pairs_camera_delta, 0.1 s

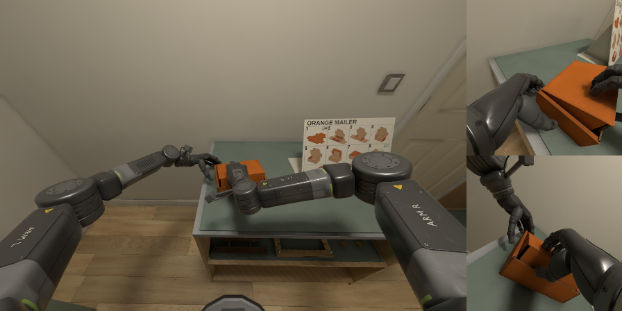R -9 95 642, -9 38 92, -16 -92 37, 45, tips 15 19 124, 21 79 125, 4 80 125, -12 76 121, -28 76 110. L -85 74 738, 64 72 27, -37 60 -71, 80, tips 15 1 124, 21 -94 125, 4 -94 125, -12 -95 122, -27 -95 107. Base. Head 0 38. Camera 1396, 0 -76 -65

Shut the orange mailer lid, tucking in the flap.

R: position x=+2 y=+13 z=-6 rotation rx=-4.1 ry=+0.5 rz=-0.7 grip=+5 thumb thumb_x=+0 thumb_y=-4 thumb_z=+0 index index_x=+0 index_y=+2 index_z=+0 middle middle_x=+0 middle_y=+1 middle_z=+0 ring ring_x=+0 ring_y=+3 ring_z=+0 little little_x=+0 little_y=+4 little_z=+0 | L: position x=+0 y=+0 z=+0 grip=-1 thumb thumb_x=+0 thumb_y=+0 thumb_z=+0 index index_x=+0 index_y=+0 index_z=+0 middle middle_x=+0 middle_y=+0 middle_z=+0 ring ring_x=+0 ring_y=+0 ring_z=+0 little little_x=+0 little_y=+0 little_z=+0 | base forward=+0 left=+0 turn_left=+0.0 | head pan=-0.1 tilt=+0.0
